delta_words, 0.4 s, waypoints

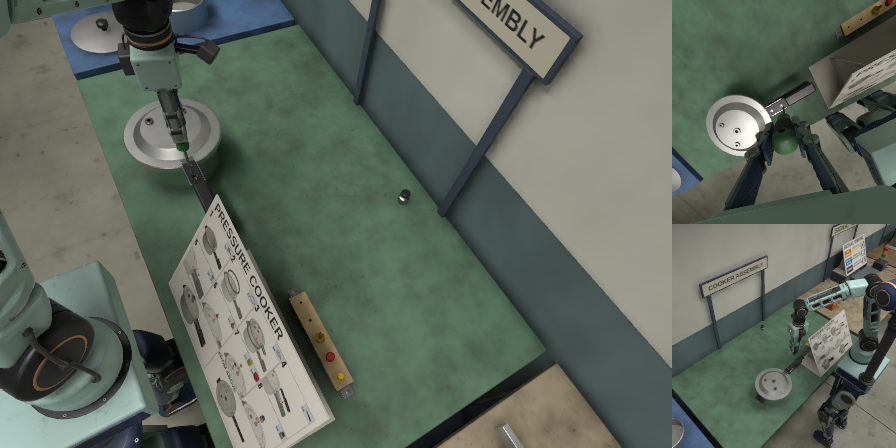R -229 596 536, -1 100 0, 25 0 -97, 30. Base. Camera 1767, 9 86 50, 99 -10 0

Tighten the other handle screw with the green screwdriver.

R up 1 away 2 ccw 53 close 9 B500500500
